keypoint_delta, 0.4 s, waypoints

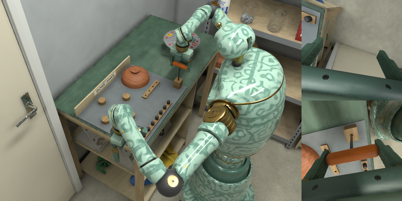R 179 1022 1190, 1 100 1, 86 -1 -51, 89. L -90 1010 665, 1 100 0, -39 0 -92, 110. Base. Camera 1178, 2 74 68, 100 -2 0

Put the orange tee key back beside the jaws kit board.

R500513499509499496492499506 L500500500 B500500500
